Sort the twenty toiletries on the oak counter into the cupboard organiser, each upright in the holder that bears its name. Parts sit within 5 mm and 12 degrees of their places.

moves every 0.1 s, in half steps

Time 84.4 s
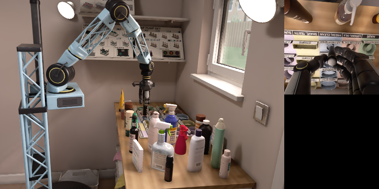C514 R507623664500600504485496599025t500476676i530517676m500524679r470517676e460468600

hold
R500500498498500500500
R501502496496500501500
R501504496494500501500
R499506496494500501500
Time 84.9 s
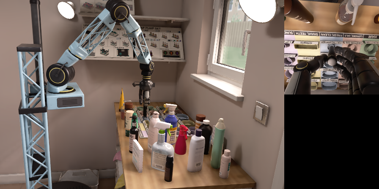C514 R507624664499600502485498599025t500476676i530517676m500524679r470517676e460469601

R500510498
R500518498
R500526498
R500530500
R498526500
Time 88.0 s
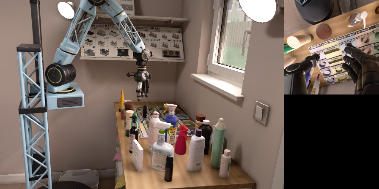C514 R497602631500600500526500597074t500450676i530548678m500548678r470548678e429449588

R457482402498532502500
R456492400498532502500
R457504402498530502500
R458524408498526500500
R461540417498522500500
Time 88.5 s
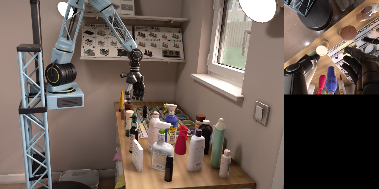C514 R485602605500600500552500586074t500450676i530548678m500548678r470548678e414443585

R474544444498516500500
R487538470498510500500
R494524489
hold
R500502500500500500500
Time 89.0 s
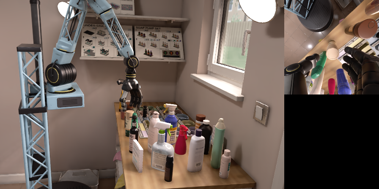C514 R481610597499600500559501581074t500450676i530548678m500548678r470548678e418445582

hold
hold
hold
R500530502t500502500i500498500m500498500r500498500
R498562502t500501500i500499500m500499500r500499500
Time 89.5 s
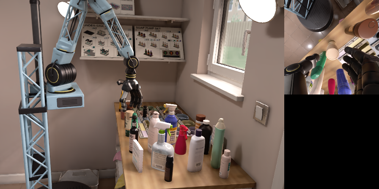C514 R481612597499600500559501581074t500450676i530547678m500547678r470547678e421446581

R498584502t500505500i500498500m500498500r500498500
R496586503t500503500i500497500m500497500r500497500
R496570503i500498500m500498500r500498500
R498548502t500506500i500496500m500496500r500496500
R498522500t500501500i500499500m500499500r500499500
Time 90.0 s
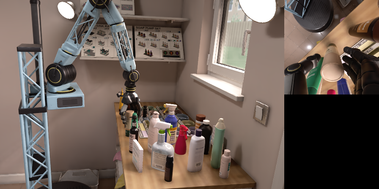C514 R481632597499600500559501581067t500454676i530544678m500544678r470544678e441455582

hold
Rt500498500
hold
Rt500502500i500498500m500498500r500498500
Rt500506500i500495500m500495500r500495500
Rt500509500i500491500m500491500r500491500
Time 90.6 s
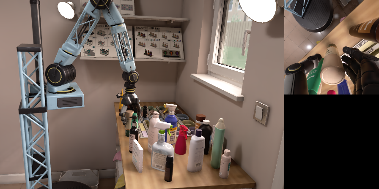C514 R481632597499600500559501581060t500457676i530541678m500541678r470541678e441456582

Rt500511500i500489500m500489500r500489500
Rt500512500i500488500m500488500r500488500
Rt500512500i500488500m500501500r500488500
Rt500499500i500488500r500488500
Rt500502499i500500499m500496499r500500499
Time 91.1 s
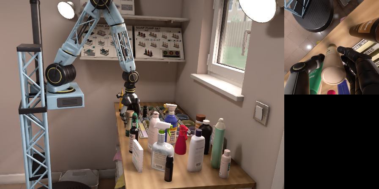C514 R481632597499600500559501581049t500466677i530524678m500538679r470525679e441455582

Rt500508497i500499499m500488498r500499499
Rt500517495i500498498m500486497r500498498
R502496500t500515496m500489498r500496499
R507472503m500488498r500496499
R514446508t500514496m500485497r500495499
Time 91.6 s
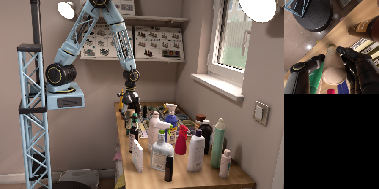C514 R482629598499600500559501581046t500469675i530522676m500538679r470526677e439454582

R536432518t500516495i500497499m500483496r500493498
R562430532
R584436540t500519494i500496499m500481496r500492498
R589446544502500500500t500519493m500480495r500491497e510506498
R589458548t500520493i500497499m500479495r500490497e526514500
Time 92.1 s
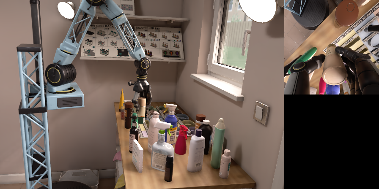C514 R500612607499600500559500581045t500470675i530519675m500538679r470525677e433451582

R592466549i500497499e537520504
R594474553502500498500
R594478553
R596482552502500498500
R596486552
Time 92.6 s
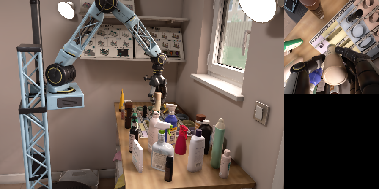C514 R526606621500600501559500581045t500470675i530517675m500538679r470525677e446458585

R597492554502500498500
R597498554
R594510553502500498500
R592524549
R580544541
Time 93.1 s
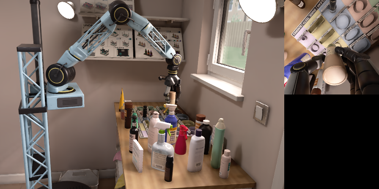C514 R552609635500600502559499581045t500470675i530517675m500538679r470525677e464472591

R565558534
R538554520
R515538507501500496500e522526500
R502520500
hold
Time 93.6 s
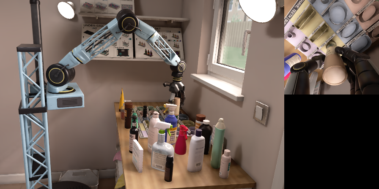C514 R559620639501600502559498581045t500470675i530517675m500538679r470525677e475484594

hold
hold
hold
R500500500
R498500500
R494506499
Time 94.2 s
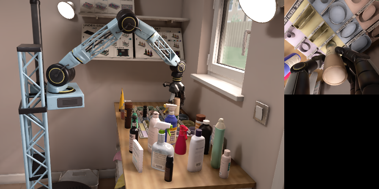C514 R559620639501600502559498581045t500470675i530517675m500538679r470525677e474483594

R491514497
R493520497
R498522498
R498526500
R500528500
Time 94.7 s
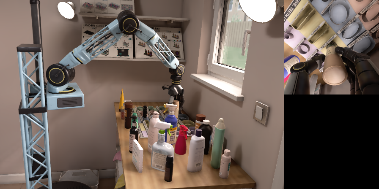C514 R558626639501600502559498581045t500470675i530517675m500538679r470525677e476485594

R500524500
R500518500
R498512500t500520494i500499500m500478495r500489497
R498506500
hold
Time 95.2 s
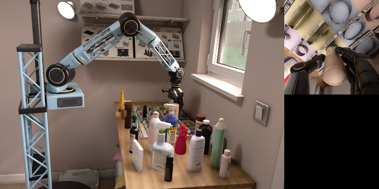C514 R557631639501600502559498581045t500470675i530517675m500538679r470525677e478488595

R500502500
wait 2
Rt500510497m500489498r500494498
Rt500499500i500499500m500499500r500499500
Ri500501500m500501500r500501500
hold
Rt500499500i500502500m500501500r500501500
Ri500502500m500501500r500501500
Rt500495500i500507501m500505500r500506500
Rt500490500i500516502m500508499r500513500
Rt500488500i500521502m500509499r500516500
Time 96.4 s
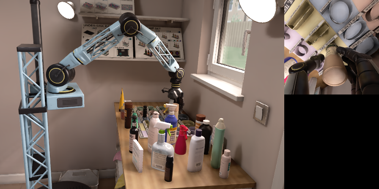C514 R557631639501600502559498581057t500464676i530525676m500544679r470532678e478488595

Rt500488500i500520502m500509499r500514500
Rt500488500i500517501m500509500r500512500
Rm500506500
Rt500495500m500502500r500504500
Rm500499500
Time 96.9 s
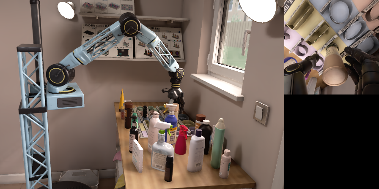C514 R557631639501600502559498581082t500449676i530548678m500554678r470549678e478488595

Rm500498500
R500498500m500497500
R500488500m500497500
R500470502m500497500
R500452502m500497500
R500444502
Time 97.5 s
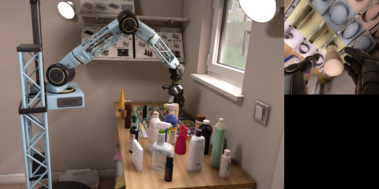C514 R558623639501600502559497581078t500449676i530548678m500550678r470549678e476485594

R502438500
R503432495
R510426486
R519422470
R530428448498500498500
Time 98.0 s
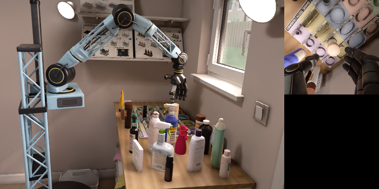C514 R561604634502600502559497581077t500449676i530549678m500550678r470549678e469477592

R536444429495500495500e485486472
R540462416490500492500e489490473
R539476408488500490500
R536486404488500488500
R534494405488500488500
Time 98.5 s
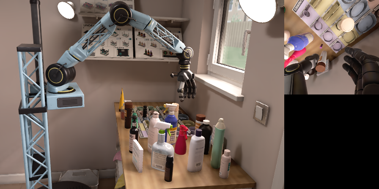C514 R571596611511599493559499581077t500449676i530549678m500550678r470549678e466474586

R536502402488502490500
R541510406490502492500
R544522413493500493500
R550536422
R546542439
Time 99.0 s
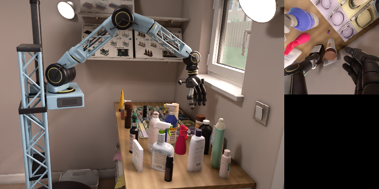C514 R583602587516598488559501581077t500449676i530549678m500550678r470549678e470480579

R534542464
R517528483
R505512495
R500502500e501502492
Re499502492
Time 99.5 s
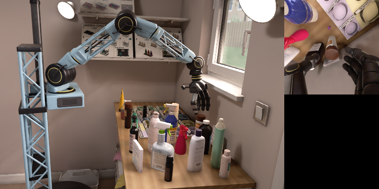C514 R587607584516598487559501581077t500449676i530549678m500550678r470549678e474485577

hold
R500500500
hold
R502516498t500504500i500497500m500497500r500496500
R505544493t500503500i500499500m500499500r500499500
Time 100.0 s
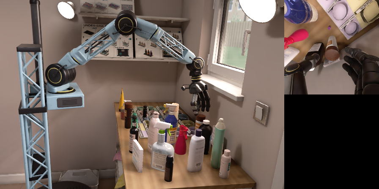C514 R587609583516598487559501581075t500450676i530548678m500548678r470547678e475486576

R509558492t500509500i500496500m500496500r500496500
R509554492t500502500i500498500m500498500r500498500
R503534495t500504500i500497500m500497500r500497500
R500516498t500498500i500499500r500499500
R500502500
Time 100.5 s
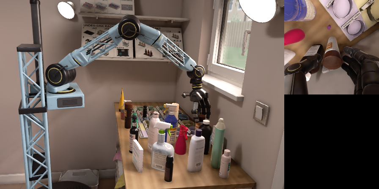C514 R588619582516598487559501581068t500454676i530545678m500546678r470545678e479492576

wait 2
Rt500504500i500497500m500496500r500497500
Rt500507500i500493500m500493500r500493500
Rt500511500i500490500m500490500r500490500
Rt500512500i500488500m500489500r500489500
Rt500512500i500488500m500488500r500488500
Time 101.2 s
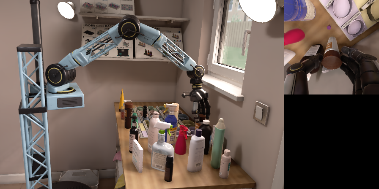C514 R589619582516598487559501581052t500462676i530536678m500537678r470536678e479492576

Rt500499500i500488500m500501500r500488500
Ri500488500r500488500
Rt500505499i500500499m500494499r500501500
Rt500516497i500499499m500489498r500500499
Rt500524493i500497497m500486497r500497497
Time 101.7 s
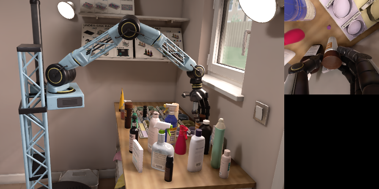C514 R589619582516598487559501581050t500464676i530525677m500537679r470527678e479492576

R498484502500498500500t500523493i500494498m500484496r500493497
R499458506500496500500t500522493i500493498m500480495r500490497
R495434527500490500500m500478495
R486428559502484500500i500495499
R480438587500476500500i500496499
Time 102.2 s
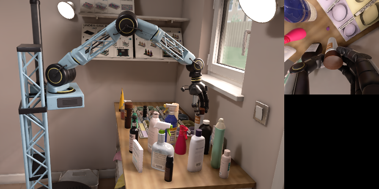C514 R587608588517598489553500585048t500468675i530522676m500539679r470526677e475486577

R480448597500472500500
R479462603500470502500
R481472603500468502500
R482478607502466500500
R482480607502466500500e497494517
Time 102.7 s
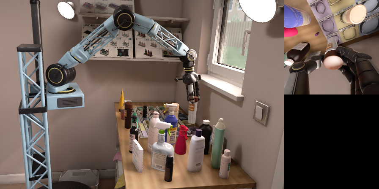C514 R582599616519598495526500596048t500468675i530522676m500539679r470526677e470479585

R482482607502464500500e503500516
R484486606502464500500e505502517
R484490606502462500500
R486490606502462502500
R485492602502462502500
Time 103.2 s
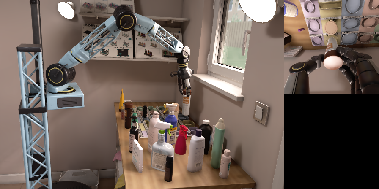C514 R577595645520598502492499600048t500468675i530522676m500539679r470526677e472480590

R487492602502462500500
R485492604502462500500
R486494606502464500500
R488496608502464500500
R488494610502462500500
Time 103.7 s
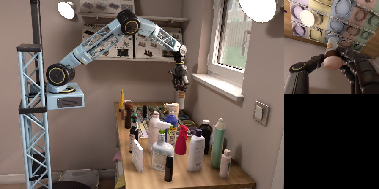C514 R574594673517598510458498591048t500468675i530522676m500539679r470526677e476486599

R488498608500464500500
R490500609502466500500e526542544
R490502609502466500500e529548548
R492504609502468500500
R494510609502472500500
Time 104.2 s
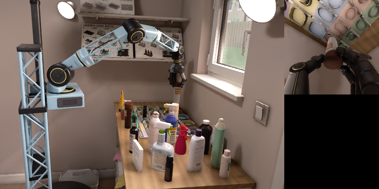C514 R571594703512598516431497572048t500468675i530522676m500539679r470526677e483498613

R498516608502474500500
R502526603502478500500r500492498
R503536599500486500500
R501540577500492498500
R499538543
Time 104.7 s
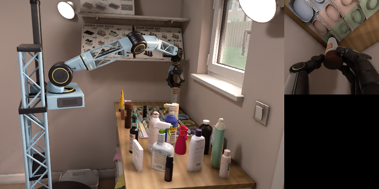C514 R571603730508598517419497559048t500468675i530522676m500539679r470526677e487515634

R500526510
R502510498
R500502500
hold
R500498498
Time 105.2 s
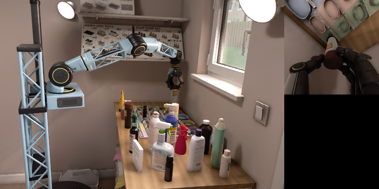C514 R571607732509598518419497559048t500468675i530522676m500539679r470526677e487517636

hold
hold
hold
R506506497
R509514494498500500500
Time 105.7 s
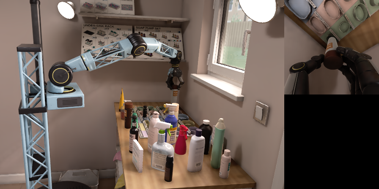C514 R571607731509598518419497559048t500468675i530522676m500539679r470526677e488518635

R507520495
R500522498
R498524500
R500526500
R500524500
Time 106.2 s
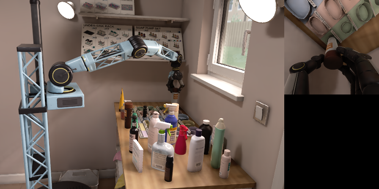C514 R573614731509598517419497559048t500468675i530522676m500539679r470526677e489521636

R500518498
R500512498
R500508500
hold
hold
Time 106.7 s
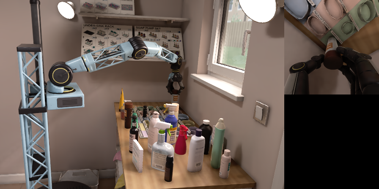C514 R572617731509598517419498559049t500467675i530522676m500539679r470526677e489523637

Rt500510497i500498499m500488497r500496499
Rt500499500i500499500m500499500r500499500
Ri500501500m500501500r500501500
hold
R500500500t500500499i500502500m500501500r500501500
Rt500499500i500502500m500501500r500501500
Rt500495500i500507500m500505500r500506500
Rt500490500i500516501m500508499r500514500
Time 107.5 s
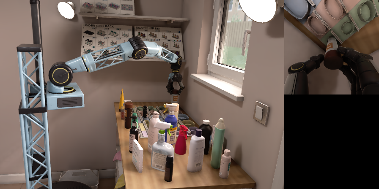C514 R572617731509598517419497559056t500464675i530527676m500543679r470530677e489523637

R500498498t500488500i500521501m500510499r500519500
R498494498t500487500i500519501m500510499r500516500
R495478497t500488501i500515501m500510500r500512501e503492491
R493460493t500488501i500512501m500510500r500510501
R490444477t500488500i500511500m500511500r500510500
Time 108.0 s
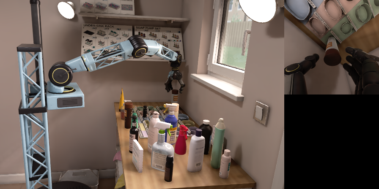C514 R571611729509598517419498559089t500447676i530552678m500558678r470552678e489520635

R491438459t500490500i500509500m500509500r500509500
R493442434500508500500t500493500m500505500
R495452414498514502500m500501500
R497462401498520502500m500498500
R500472396500524502500m500497500
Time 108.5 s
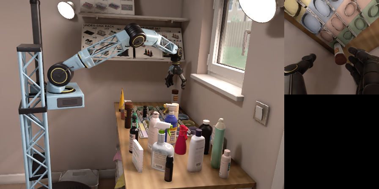C514 R570598709512598515427498568102t500439676i530559678m500564678r470559678e485503619

R500480394500526500500m500497500
R502480394500528500500m500497500
R504482396498530502500m500497500e478458441
R506486395498532502500m500498500e478462445
R506488395500532500500e473460452
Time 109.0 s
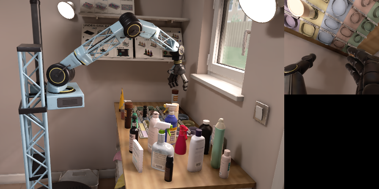C514 R571594680516598511449498586099t500438676i530559678m500560678r470559678e479489602

R504486396500532500500e470460456
R504488396498534500500e473466460
R508490393498536500500
R508490395498536500500
R506490395498536500500
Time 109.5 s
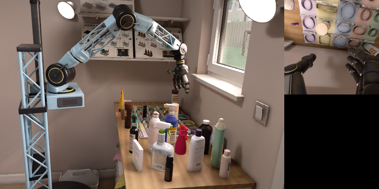C514 R573591651519598505479499598099t500438676i530559678m500560678r470559678e471479591

R506492395498534500500
R508494393498534500500
R508494395500534500500
R509496397500534500500
R508498395498532500500
